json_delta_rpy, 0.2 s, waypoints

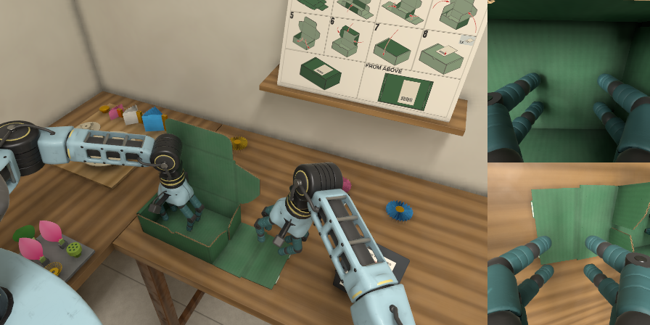R 486 -179 853, 0 34 -94, 1 94 34, 35, tips 19 -26 131, 19 25 131, -19 26 131, -19 -26 131. L 493 93 779, 0 0 -100, 1 100 0, 60, tips 18 38 132, 19 -38 131, -19 -37 131, -19 38 132. Base. Camera 24 -354 1509, 66 36 -66, 45 -89 -3

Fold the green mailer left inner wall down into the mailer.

{"right": {"position": {"x": -0.4, "y": -12.7, "z": -21.2}, "rotation": {"roll": 5.1, "pitch": -0.2, "yaw": 0.0}, "thumb": {"thumb_x": 0.0, "thumb_y": -0.4, "thumb_z": 0.1}, "index": {"index_x": 0.0, "index_y": 0.2, "index_z": 0.0}, "middle": {"middle_x": 0.0, "middle_y": 0.1, "middle_z": -0.6}, "ring": {"ring_x": 0.0, "ring_y": -0.1, "ring_z": -0.1}}, "left": {"position": {"x": 2.5, "y": -1.9, "z": -8.4}, "rotation": {"roll": 0.2, "pitch": 0.1, "yaw": -0.5}, "thumb": {"thumb_x": 0.0, "thumb_y": 0.2, "thumb_z": 0.0}, "index": {"index_x": 0.0, "index_y": -0.4, "index_z": 0.0}, "middle": {"middle_x": 0.0, "middle_y": -0.7, "middle_z": 0.0}, "ring": {"ring_x": 0.0, "ring_y": 0.4, "ring_z": 0.0}}, "base": {"forward": -0.1, "left": -0.4, "turn_left": 0.0}}
